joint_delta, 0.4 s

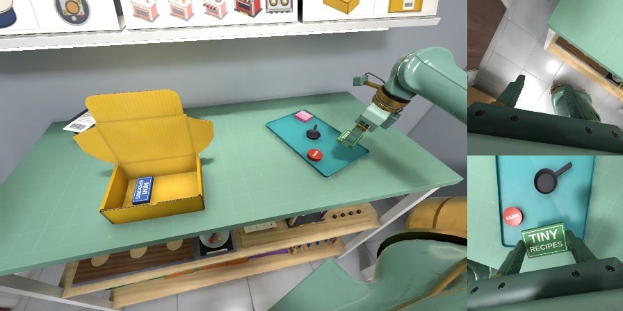R joints 135 111 -111 110 122 -112 23, 348 -561 84, 21 5 -98, 23 -97 0, 71. L joints 129 92 -106 124 125 -110 68, 408 424 131, 21 1 -98, 0 -100 -1, 70. Torso joints 252. Base. Head -32 46. Camera 171 -42 438, 59 -36 -72, -52 -85 0

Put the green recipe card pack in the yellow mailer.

R460433547623536490739490 L501500501500502498501500
